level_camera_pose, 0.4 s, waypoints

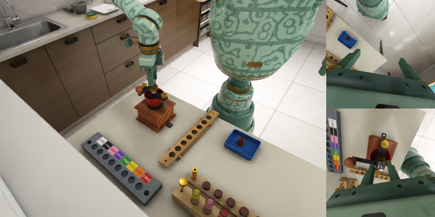R -57 445 618, 0 100 1, 22 -1 97, 35. L 519 346 492, 1 100 0, 99 -1 -13, 110. Base. Camera 654, -3 70 72, 100 4 0
R486611404500600501522499597035 L630587373501600500599499487110 B500500500

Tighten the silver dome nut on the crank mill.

R486611405500600500440500580035
